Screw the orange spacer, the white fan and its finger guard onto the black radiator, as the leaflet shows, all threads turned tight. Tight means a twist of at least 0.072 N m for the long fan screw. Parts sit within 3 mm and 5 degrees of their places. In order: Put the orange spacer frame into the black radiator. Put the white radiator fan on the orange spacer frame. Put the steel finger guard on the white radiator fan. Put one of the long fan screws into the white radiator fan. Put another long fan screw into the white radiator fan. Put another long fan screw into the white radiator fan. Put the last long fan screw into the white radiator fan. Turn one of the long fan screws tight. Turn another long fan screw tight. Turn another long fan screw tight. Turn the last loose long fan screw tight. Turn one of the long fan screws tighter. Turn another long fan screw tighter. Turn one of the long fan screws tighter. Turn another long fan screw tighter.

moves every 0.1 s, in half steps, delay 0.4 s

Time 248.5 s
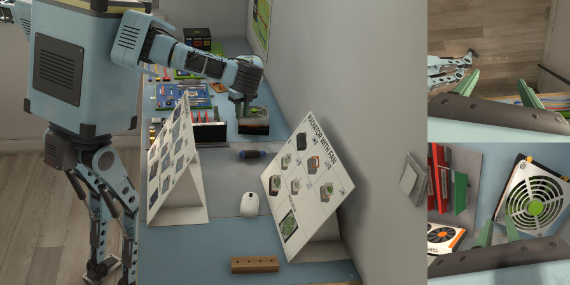C532 R534741683501600500577499563026e530665608 L344696766498600500520500598082e274650738

R527496526500392500500
R527500524500392500500
R529498527503394499500
R529498527503394499500
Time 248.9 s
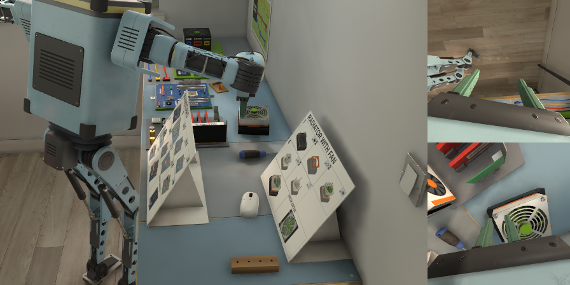C532 R536738685501600500508500600026e531664610 L344696766498600500520500598082e274650738

R527500526501394498500e504496531
R527500524500392500500
R529498527500392500500
R527500526501396498500
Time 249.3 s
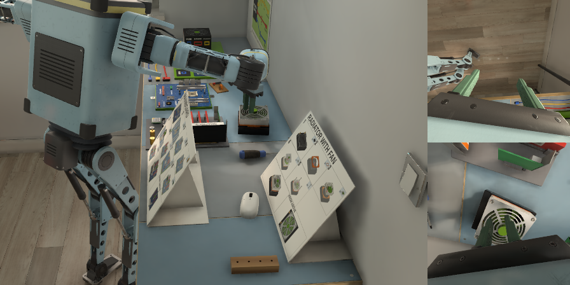C532 R542737691501600500434500575026e532664616 L344696766498600500520500598082e274650738

R527500526503398499500
R527500524500398500500
R527500524501398498500
R527500526501398498500
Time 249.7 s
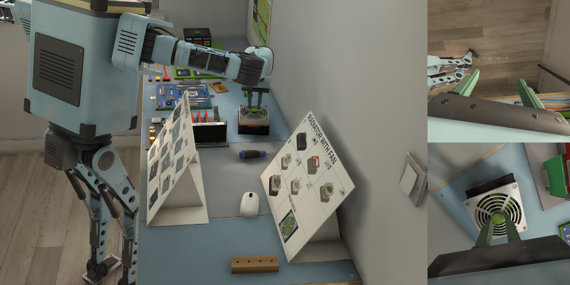C532 R548736697500600500400500503026e532664623 L344696766498600500520500598082e274650738

R527500526500398500500
R526502524500398500500
R522506521501398498500e498496531
R517512517501396498500
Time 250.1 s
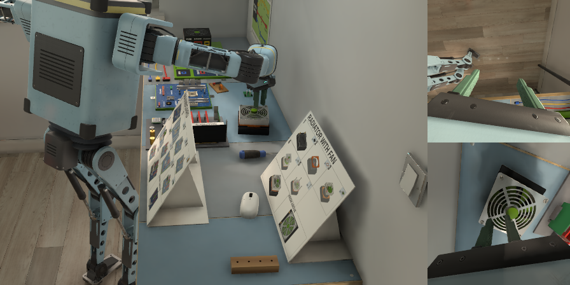C532 R553736702501600500420501440026e532665629 L344696766498600500520500598082e274650738

R509516510500396500500
R504518501500394500500
R501514498501392498500
R501508498501414498500
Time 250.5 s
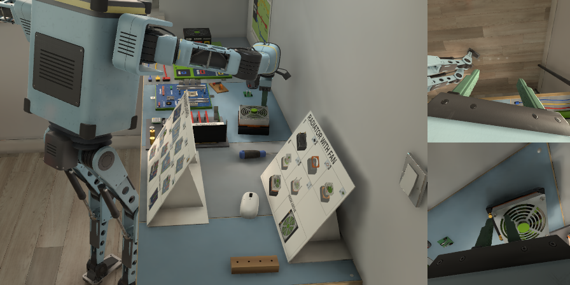C532 R559737708501600500494500400026e531665637 L344696766498600500520500598082e274650738

R500504500500456500500
hold
hold
hold
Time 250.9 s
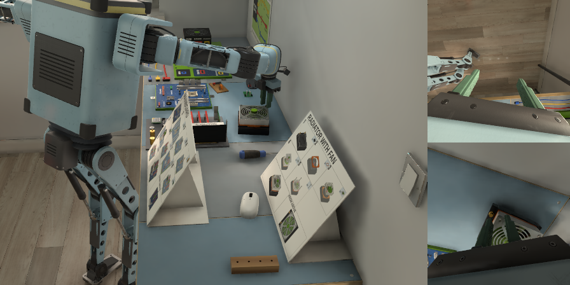C532 R561740709501600501568500427026e531666640 L344696766498600500520500598082e274650738

hold
R503498499
R504496499
R503496499
hold
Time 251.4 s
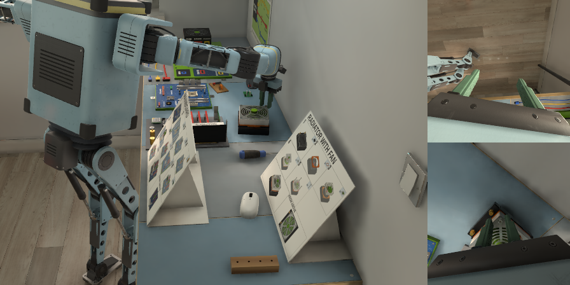C532 R561741709501600500581500441026e530666640 L344696766498600500520500598082e274650738

hold
hold
R500500500500546500474
R500500500500592500500
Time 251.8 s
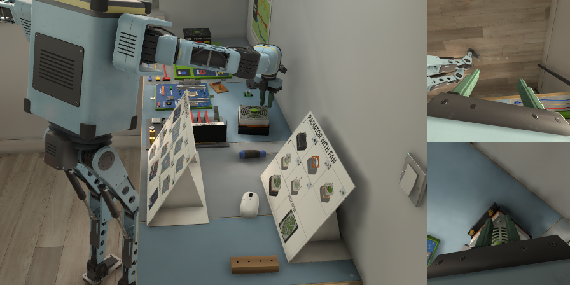C532 R561740709501600501581500441026e531666640 L344696766498600500520500598082e274650738

R500500500500608500500
R500500500500610500500
R500500500500612500500
R499500502500610500500
R499500502500610500500e501498503
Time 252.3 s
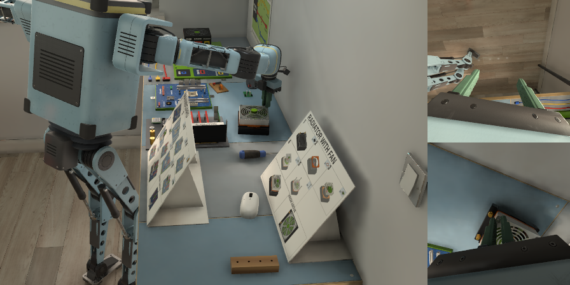C532 R561740709501600501556500417009e531666639 L344696766498600500520500598082e274650738

R499500502500610500500
R499500502502610501500
R499500502502610501500
R499500502500612500500
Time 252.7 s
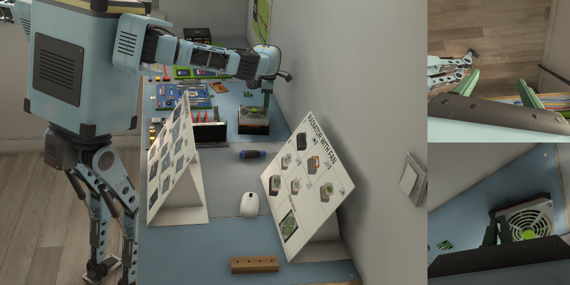C532 R561740709501600500476501403008e530667639 L344696766498600500520500598082e274650738

R499500502500612500500
R501500503502610501500
R501502503502602501500
R501500503500564500500
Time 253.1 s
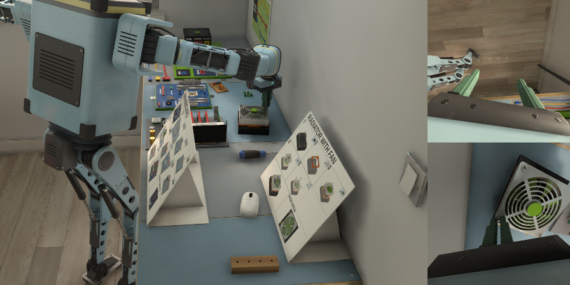C532 R561740709501600500412501452008e530667639 L344696766498600500520500598082e274650738

R501500503500522500500
hold
hold
R500500500500500500500
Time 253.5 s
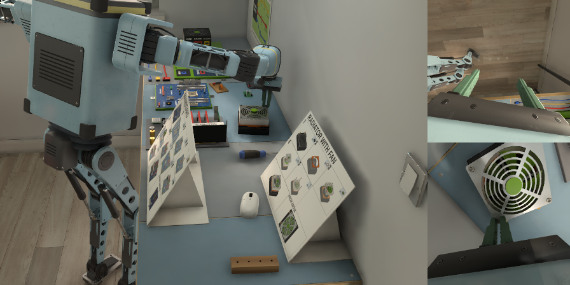C532 R561740709501600500405501532008e530668639 L344696766498600500520500598082e274650738

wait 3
R501500503503458499510
R501500503503414499506
R502502501500400500500
R500502500500400500500
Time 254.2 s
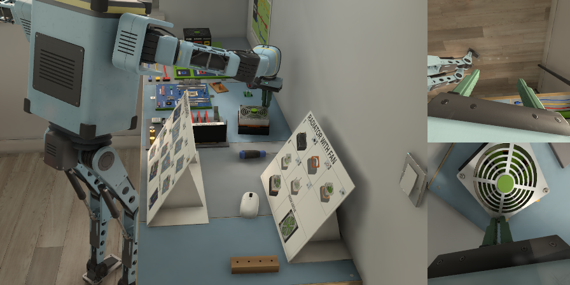C532 R561740709501600500409501541008e530668639 L344696766498600500520500598082e274650738

R500500500500400500500
R500498500500400500500
R500500500500400500500
R500500500500400500500
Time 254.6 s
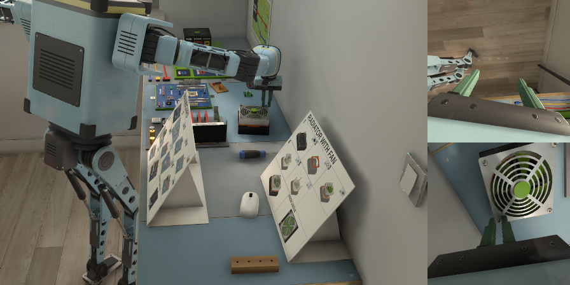C532 R561740709501600500400501492014e530668639 L344696766498600500520500598082e274650738

R500500500500400500500
R500500500500400500500
R500500500500400500500
R500500500500400500500
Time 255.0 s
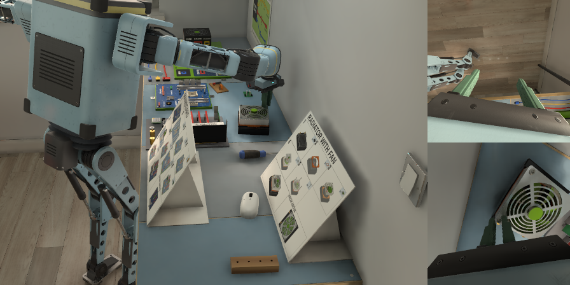C532 R561740709501600500433501426014e530668639 L344696766498600500520500598082e274650738

R500500500500400500500
R500500500500400500500
R500500500501400498500
R500500500501408498500
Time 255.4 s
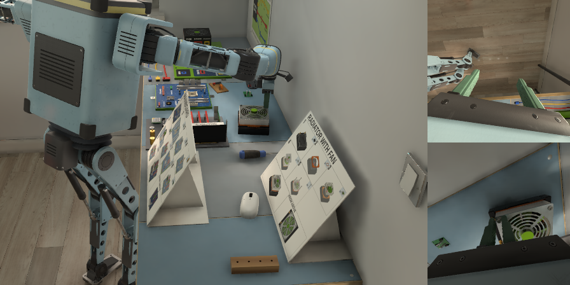C532 R561740709501600500503500400014e530667639 L344696766498600500520500598082e274650738

R500500500500442500500e501492503
hold
hold
hold
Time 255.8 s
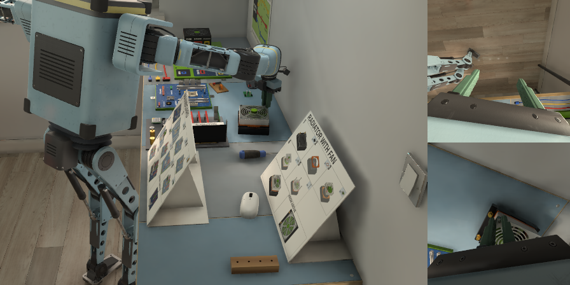C532 R561740709501600500564500423014e530667639 L344696766498600500520500598082e274650738

R500500500500546500486
R500500500500592500500
R500500500500610500500
R500500500499610502500
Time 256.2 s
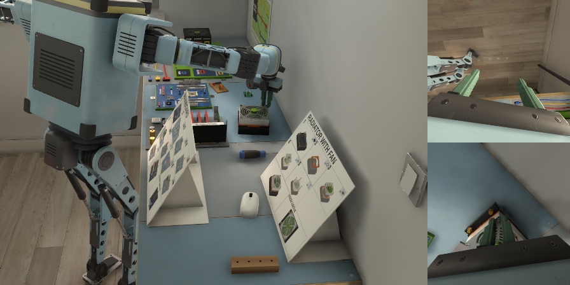C532 R561740709501600501586499450014e531666640 L344696766498600500520500598082e274650738

R498500499499610502500
R498500499500610500500
R500500500500610500500
R499500502500612500500
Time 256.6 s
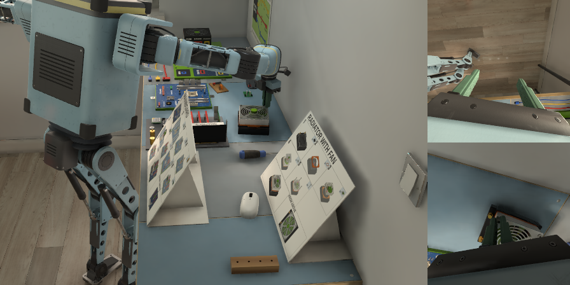C532 R561740709502600500547500412008e531666639 L344696766498600500520500598082e274650738

R499500502500612500500
R499500502502610501500
R499500502502610501500
R499500502500610500500
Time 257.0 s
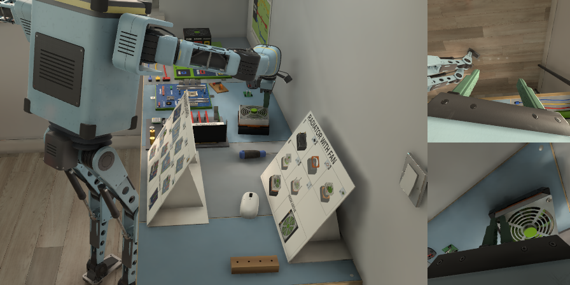C532 R561740709501600500467500406008e530667639 L345696766498600500520500598082e274650738

R501500503500610500500e502498501
R501500503500602500500
R501500503501564498500
R501500503501524498500
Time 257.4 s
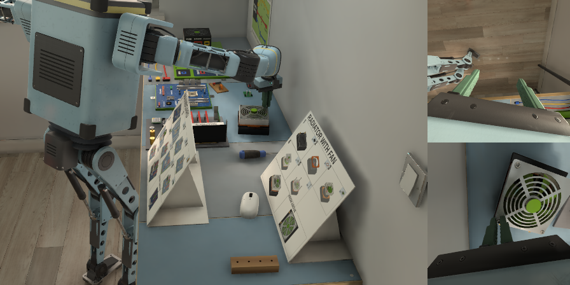C532 R561740709501600500407501462008e530668639 L344696766498600500520500598082e274650738

hold
hold
R501500503502458501510
R501500503502416501506
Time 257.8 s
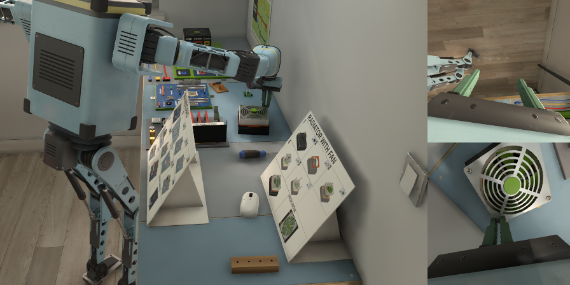C532 R561740709501600500404501530008e530668639 L344696766498600500520500598082e274650738

R502502501501402498500
R500500500501402498500
R500500500500402500500
R502500501500402500500
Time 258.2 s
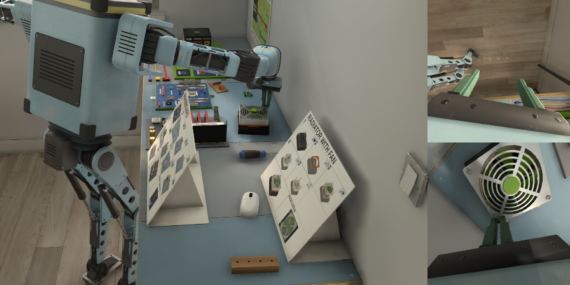C532 R561740709501600500402501520013e530668639 L344696766498600500520500598082e274650738

R500500500500404500500
R500500500500404500500
R500500500500402500500
R500500500500402500500
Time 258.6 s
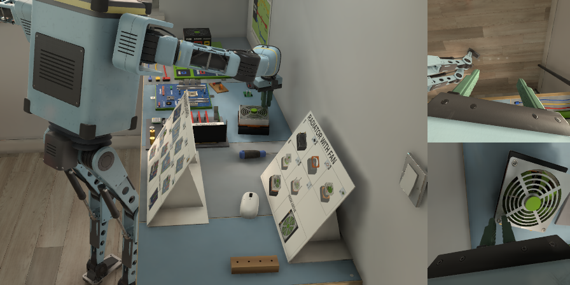C532 R561740709501600500414501449014e530668639 L344696766498600500520500598082e274650738

R500500500500404500500
R500500500500404500500
R500500500500404500500e501490503
R500500500500402500500
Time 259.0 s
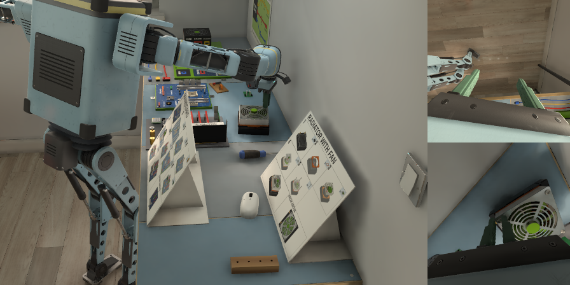C532 R561740709501600500471501404014e530668639 L344696766498600500520500598082e274650738

R500500500500402500500
R500502500500410500500
R500500500501444498500
hold
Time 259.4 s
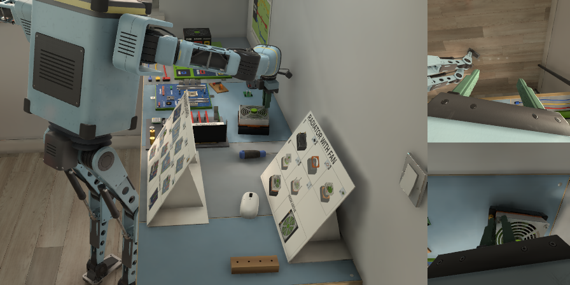C532 R561740709501600500542500409014e531667640 L344696766498600500520500598082e274650738

R500500500500498500500
R500500500
hold
R500500500500508500486
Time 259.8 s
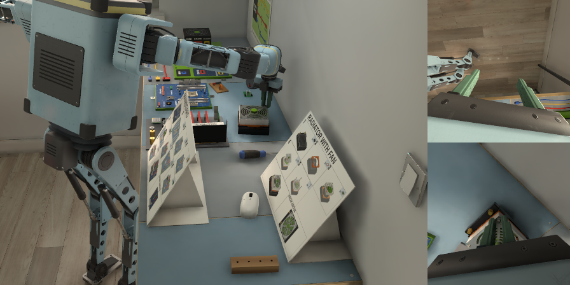C532 R561740709501600500585500448014e531666640 L344696766498600500520500598082e274650738

R500500500500542500500
R500500500500580500500
R500500500500600500500
R500500500500602500500
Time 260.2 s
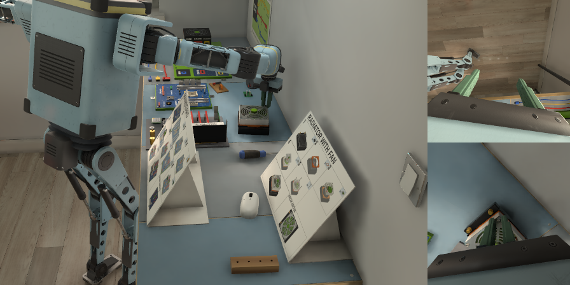C532 R561740709501600501587499451014e531666639 L344696766498600500520500598082e274650738

R500500500499602502500
R500500500499602502500
R500500500500602500500
R500500500500602500500
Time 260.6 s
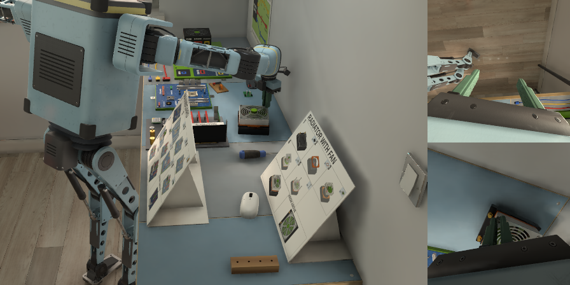C532 R561740709501600501552500415008e531667639 L344696766498600500520500598082e274650738

R500500500500602500500
R499500502500602500500
R499500502500602500500
R499500502500602500500e500496500
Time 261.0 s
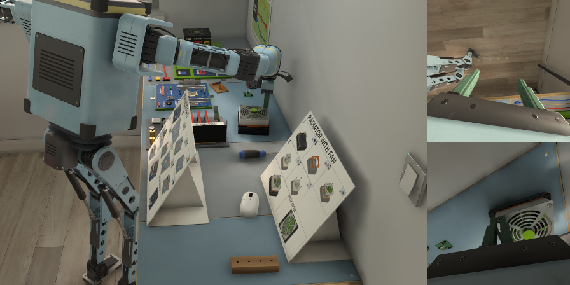C532 R561740709501600500478500403008e530667639 L344696766498600500520500598082e274650738

R499500502500602500500
R501500503500602500500
R501500503501602498500
R501500503501596498500
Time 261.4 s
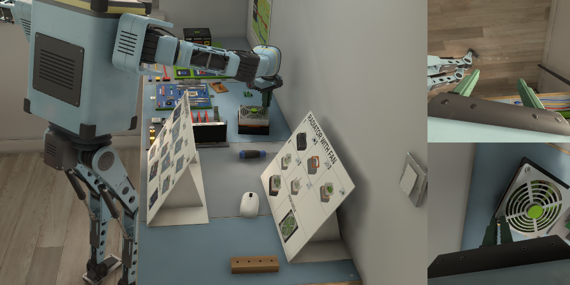C532 R561740709501600500416501446008e530668639 L344696766498600500520500598082e274650738

R501500503502560501500
hold
hold
R502500501501500498500
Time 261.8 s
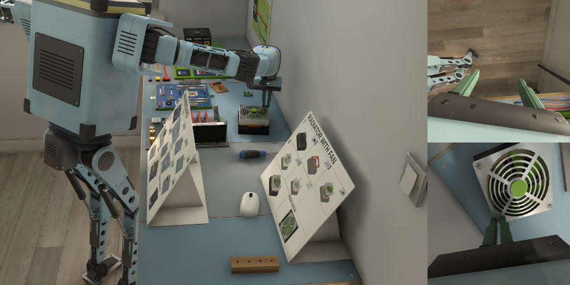C532 R561740709501600500401501511008e530668639 L344696766498600500520500598082e274650738

hold
hold
R501500503500456500510
R501500503500412500506
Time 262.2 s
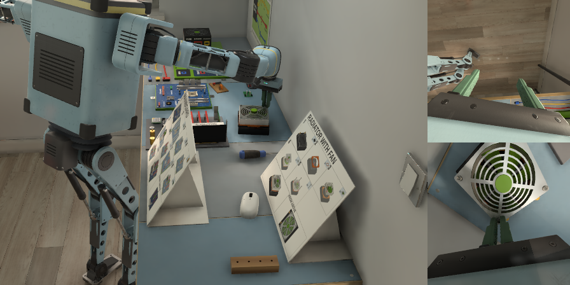C532 R561740709501600500411500545008e530669639 L344696766498600500520500598082e274650738

R501500503501396498500
R501500503501396498500
R501500503500396500500
R500502500500396500500
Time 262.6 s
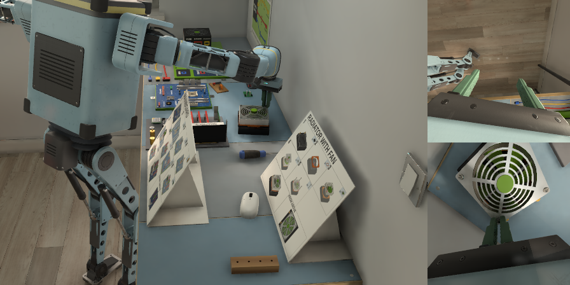C532 R561740709501600500406501535008e530669639 L344696766498600500520500598082e274650738

R501500498500398500500
R501500498500398500500
R500500500500398500500
R500500500500398500500
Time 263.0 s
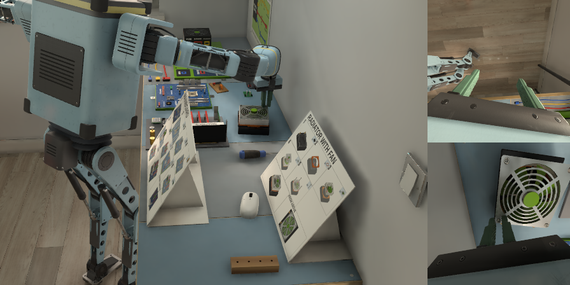C532 R561740709501600500405501468014e530668640 L344696766498600500520500598082e274650738

R500498500500398500500
R500500500500398500500
R500500500500398500500
R500500500500398500500e502490505
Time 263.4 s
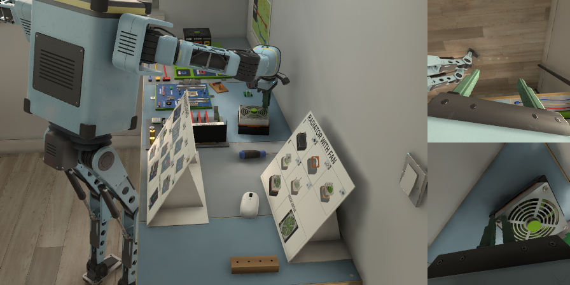C532 R561740709501600500464501407014e530668639 L344696766498600500520500598082e274650738

R500500500500398500500
R500500500500406500500
R500502500500440500500
hold
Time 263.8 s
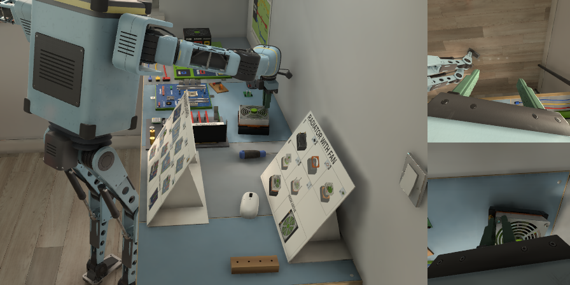C532 R561740709501600501539500408014e530667639 L344696766498600500520500598082e274650738

hold
hold
R500500500500544500486
R500500500500586500500
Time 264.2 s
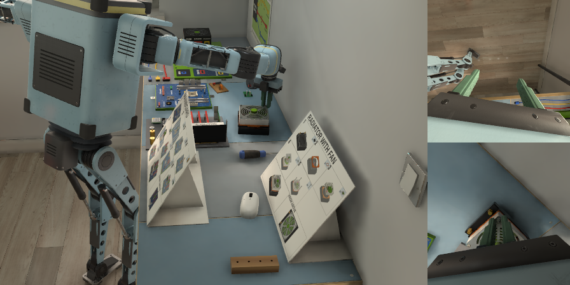C532 R561740709501600501586500450014e531666640 L344696766498600500520500598082e274650738

R500500500500600500500
R500500500500602500500
R500500500500602500500
R500500500500602500500
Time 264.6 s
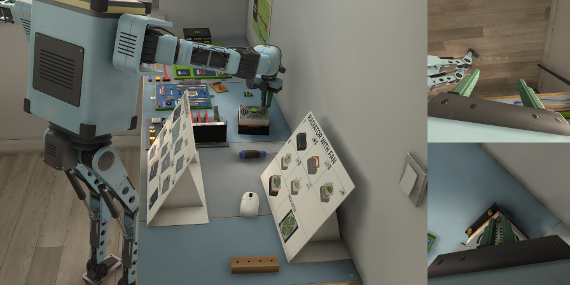C532 R561740709501600501580500440014e531666640 L344696766498600500520500598082e274650738

R500500500500602500500
R500500500500602500500
R499500502500602500500
R499500502502602501500
